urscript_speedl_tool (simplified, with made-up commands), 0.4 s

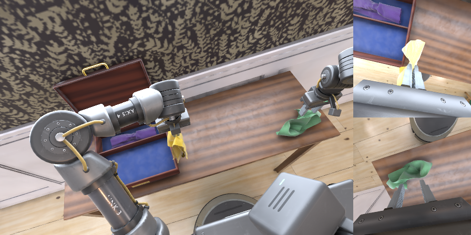R 430 732 404, 0 100 0, -98 0 -20, 40. L -101 657 308, -4 100 -1, 96 4 26, 3. Base. Camera 883, -13 86 49, 99 15 0

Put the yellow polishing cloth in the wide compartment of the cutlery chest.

right: speedl(in_tool([0.000, 0.000, 0.000, 0.00, 0.00, 0.00]), a=5)
right: rq_move(161)
left: speedl(in_tool([0.008, -0.137, 0.006, 0.13, 0.00, -0.02]), a=5)
left: rq_move(250)
set_base([0.000, 0.000, 0.000])
